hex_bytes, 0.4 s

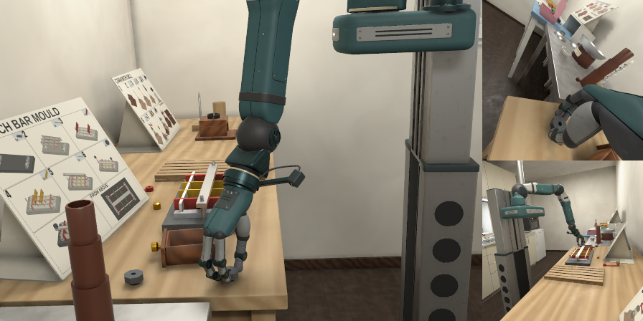R -39 393 756, 0 100 0, -63 0 -78, 24, tips 16 25 124, 23 63 125, 6 65 125. Base. Camera 412, -1 26 97, 100 5 0

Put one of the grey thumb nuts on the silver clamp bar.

8037F67EA800800800E717FF8167FD8008008008037F17FF800800800
